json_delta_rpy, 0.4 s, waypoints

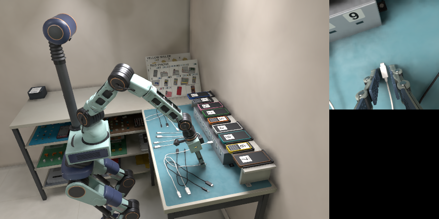R 563 -250 24, 33 -2 -94, -8 -100 -1, 24. Base. Camera 191 -1113 871, 18 85 -49, 97 -23 -4

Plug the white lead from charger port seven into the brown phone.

{"arm": {"position": {"x": 0.0, "y": 0.0, "z": 1.0}, "grip": 0.00}}
